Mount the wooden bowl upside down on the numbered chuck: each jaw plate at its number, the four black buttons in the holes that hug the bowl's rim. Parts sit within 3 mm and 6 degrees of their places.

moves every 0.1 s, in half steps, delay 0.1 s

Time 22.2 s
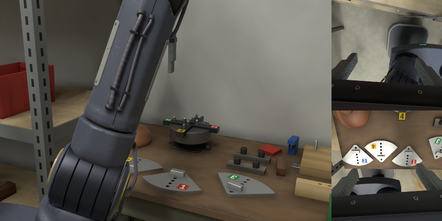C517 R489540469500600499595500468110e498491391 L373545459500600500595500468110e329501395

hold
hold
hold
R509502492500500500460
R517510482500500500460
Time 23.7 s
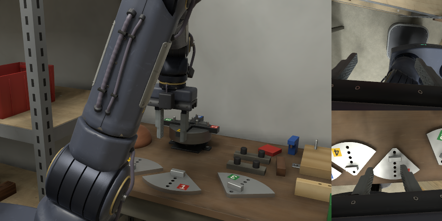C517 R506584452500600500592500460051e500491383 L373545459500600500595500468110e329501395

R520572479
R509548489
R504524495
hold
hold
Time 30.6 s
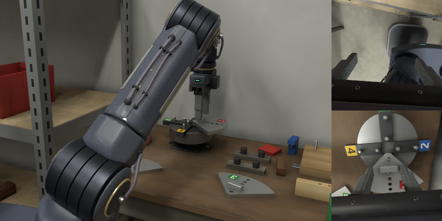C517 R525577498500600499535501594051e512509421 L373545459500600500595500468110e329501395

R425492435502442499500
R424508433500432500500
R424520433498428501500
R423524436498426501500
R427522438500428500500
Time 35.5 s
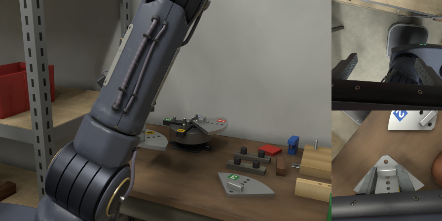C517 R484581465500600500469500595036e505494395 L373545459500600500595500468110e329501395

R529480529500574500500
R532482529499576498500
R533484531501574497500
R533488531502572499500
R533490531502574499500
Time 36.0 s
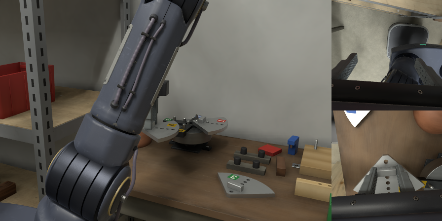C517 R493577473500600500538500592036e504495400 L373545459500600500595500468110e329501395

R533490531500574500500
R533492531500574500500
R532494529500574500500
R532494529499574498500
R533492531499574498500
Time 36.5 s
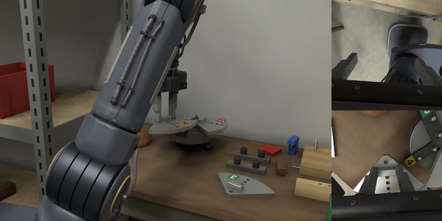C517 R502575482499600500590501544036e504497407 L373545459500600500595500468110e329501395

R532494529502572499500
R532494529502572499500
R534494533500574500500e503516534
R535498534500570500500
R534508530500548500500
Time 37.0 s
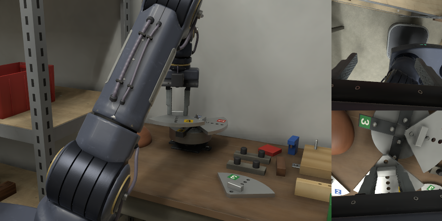C517 R511574492500600500597500476036e504501416 L373545459500600500595500468110e329501395

R527512525500524500500
R516508513500510500500
R504502502
R501498497
hold
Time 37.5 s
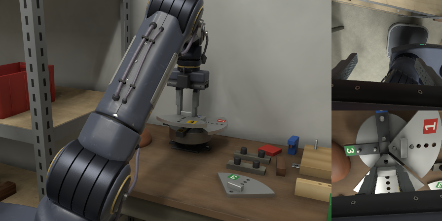C517 R516577496500600500591500459036e504503420 L373545459500600500595500468110e329501395

hold
hold
R498496497
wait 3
R499504498
R498510497500502500500
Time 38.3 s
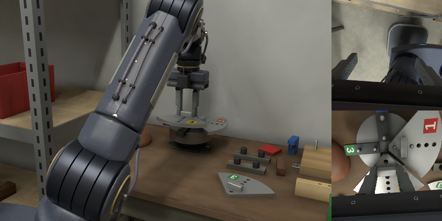C517 R516577496500600500591500459036e504503420 L373545459500600500595500468110e329501395

R498516497
R499514498
R501514497
R501512497
R499508498
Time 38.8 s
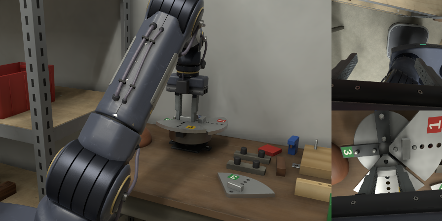C517 R516582496500600500591500459036e505504421 L373545459500600500595500468110e329501395

R499506498500500500515
hold
hold
hold
hold
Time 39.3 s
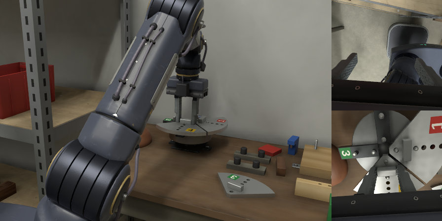C517 R516583496500600500591500459051e505504421 L373545459500600500595500468110e329501395

hold
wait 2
R501478494
R506460487
R517460457500504500500
R529476425500508500500
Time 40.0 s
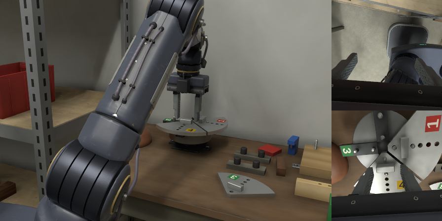C517 R517577492500600500591500458051e505501416 L373545459500600500595500468110e329501395

R538494409500510500500
R540510406500512500500
R539520407500514500500
R538522405500514500500
R538522405500512500500
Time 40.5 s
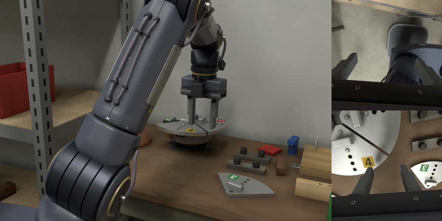C517 R527579469500600500586500448051e505495396 L373545459500600500595500468110e329501396

R539524404500512500500
R539526407497514499500
R538528409497514499500
R536534413500512500500
R532542418500512500500
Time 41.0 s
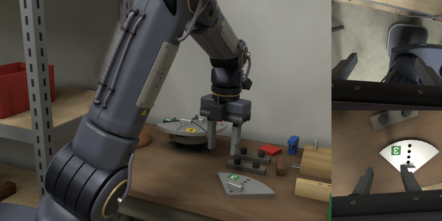C517 R538587444500600500579500438051e503492383 L373545459500600500595500468110e329501396

R522544442
R513538472500502500500
R505524489
hold
R499500498
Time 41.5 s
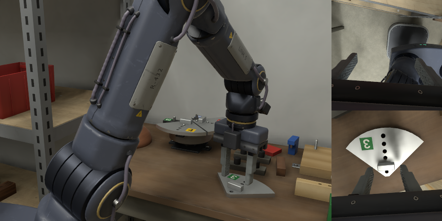C517 R542596433500600500576500435051e504492382 L373545459500600500595500468110e329501395

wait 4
R500498500
hold
hold
hold
R498508501
R498518501
R498520501
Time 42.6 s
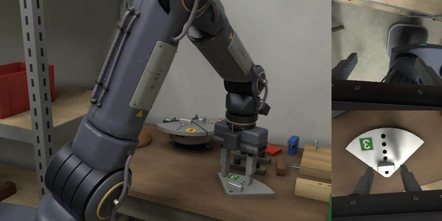C517 R542597434500600500576500435051e505493383 L373545458500600500595500468110e329501395

R500518500500500500460
R499514498500500500460
R499508498500500500460
hold
R500498500502500499460
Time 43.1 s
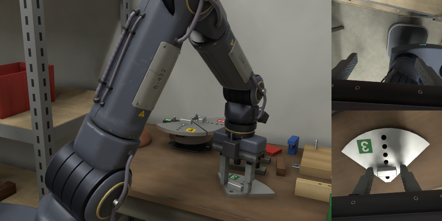C517 R542601434500600500576500435037e506493385 L373545459500600500595500468110e329501395

R500498500502500499490
R499498498500500500490
R499498498500500500490
hold
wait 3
R500478500
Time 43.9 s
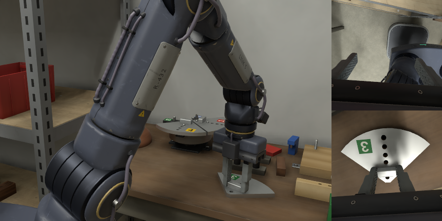C517 R542601434500600500576500435036e506493385 L373545459500600500595500468110e329501395

R498454504500498500500
R493430514500484500500
R487412531502468499500
R477416549502452499500
R471426568500440500500
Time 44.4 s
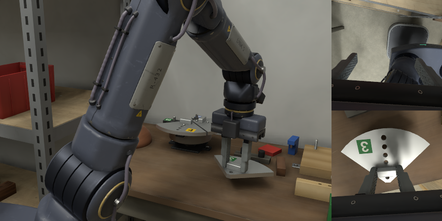C517 R539583440500600500588500453036e502491380 L373544458500600500595500468110e329501395

R465446581500434500500
R464462587500434500500
R462470591500436500500
R461476596502436499500
R460480594502436499500
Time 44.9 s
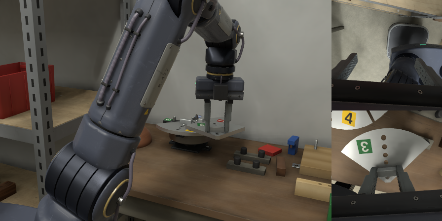C517 R530573462500600499600500508036e506494393 L373545459500600500595500468110e329501395

R460480592500436500500
R460480594501434502500
R460480594503434501500
R460484592502436499500
R459490593502436499500
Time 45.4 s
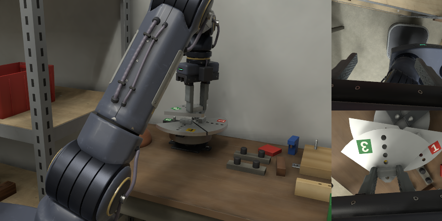C517 R519568489500600499576501565036e507502415 L373545459500600500595500468110e329501395

R462508588503442501500
R466526578501450502500
R478540551500470500500
R488542522503488501500
R498524504503498501500 L499498496
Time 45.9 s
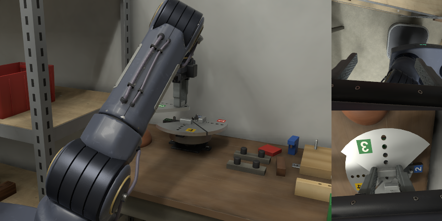C517 R511575509500600499541501591036e506511431 L373545459500600500595500468110e329501395

hold
R501498497500500500500
hold
hold
hold
R501496497
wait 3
R499504496
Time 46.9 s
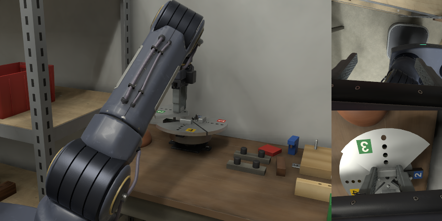C517 R511577509500600500541500591036e506512431 L373545459500600500595500468110e329501395

R499512496
R499514496
R501514497
R501514497
R501514497
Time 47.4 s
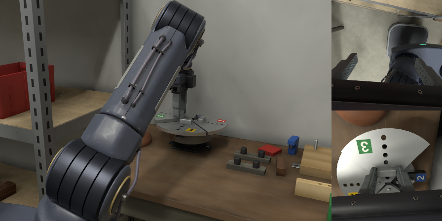C517 R511581508500600500541500591036e507512431 L372545459500600500595500468110e329501395

R501508497
R501504497500500500515
R501502497
hold
hold
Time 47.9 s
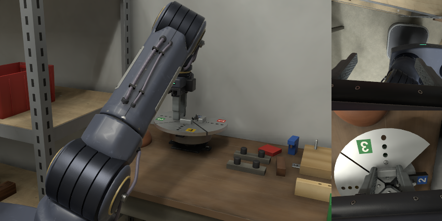C517 R511583508500600500541500591041e507512431 L372545459500600500595500468110e329501395

hold
hold
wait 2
R495476496
R486458490500498500500
R456460474500490500500
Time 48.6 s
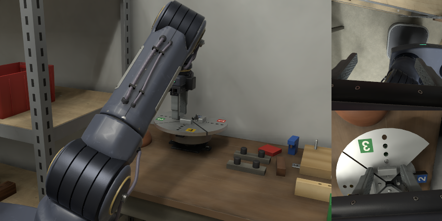C517 R510579508500600500540500591051e506511430 L373545459500600500595500468110e329501395

R426478458500478500500
R413496450500454500500
R415510449500434500500
R416518450500426500500
R417520452498424501500
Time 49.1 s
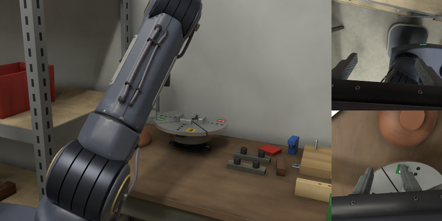C517 R488578495501600500495500600051e503503420 L372545459500600500595500468110e329501395

R417522452498424501500
R419524451501424502500
R418524449501424502500
R419526451500426500500e501504504
R421532454500428500500e498508516
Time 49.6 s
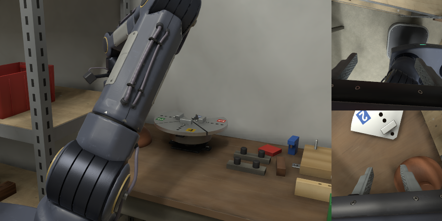C517 R465586482500600500429500570051e502501418 L372545459500600500595500468110e329501395

R429540459498434501500
R447544468498454501500
R473542482501480502500
R488526489501494502500
hold
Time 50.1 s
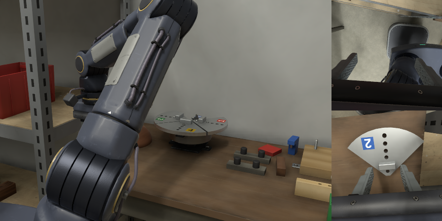C517 R453596475500600500409500541051e501503423 L372545459500600500595500468110e329501395

hold
hold
hold
R500508500
R501516502
R503520501
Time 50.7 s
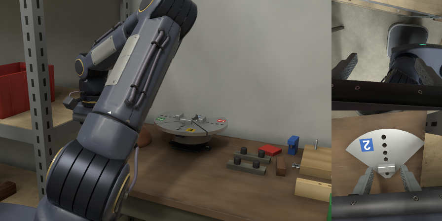C517 R453598475500600500409500541051e501504425 L372545459500600500595500468110e329501395

R502518499500500500460
R501512497500500500460
R501506497500500500460
R501502497500500500460
R501502497500500500490
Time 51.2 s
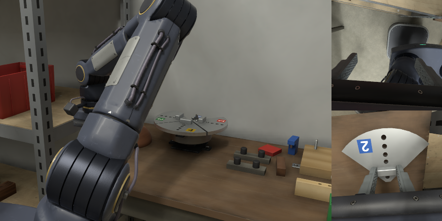C517 R453601475500600500409500541036e501505426 L372545459500600500595500468110e329501395

R501502497500500500490
R501502497500500500490
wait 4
R502480499
R504458499500506500500
R513434506500526500500
R524418510500550500500
R534428515500564500500
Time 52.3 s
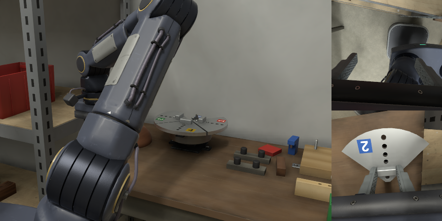C517 R455590477500600500416500554036e501501419 L372545459500600500595500468110e329501395

R539446519500570500500
R547458524500574500500
R553464525500576500500
R557474527500576500500
R558480529500574500500
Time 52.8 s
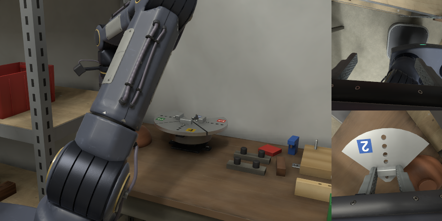C517 R468578483500600500470500595036e500499415 L372545459500600500595500468110e329501395

R558484529500572500500
R559486530500576500500
R559488530500576500500
R559490528500576500500
R561490529502576499500
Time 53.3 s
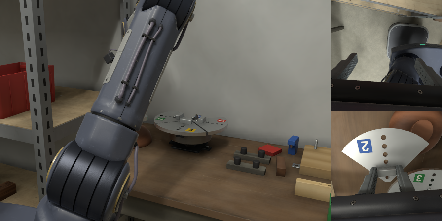C517 R484574492500600499540501591036e500500418 L372545459500600500595500468110e329501395

R558488529502572499500
R558488529500574500500
R558490529500574500500
R561490529500574500500
R559490530500574500500
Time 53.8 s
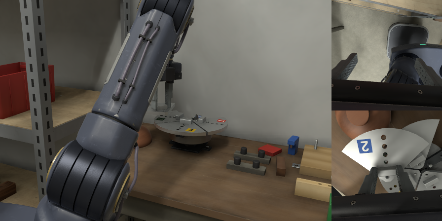C517 R500572501500600499590500543036e500503424 L373545459500600500595500468110e329501395

R561490529502576499500
R558494529502574499500
R564500531502572499500
R566508533502566499500
R550520524500544500500
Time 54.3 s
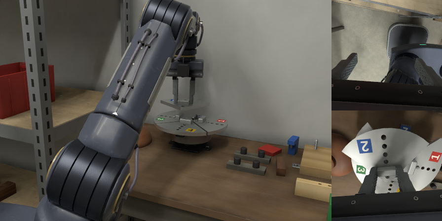C517 R518572510500600499596500473036e501512435 L373545459500600500595500468110e329501395

R534528515500520500500
R514518507502506499500
R503504501
hold
hold
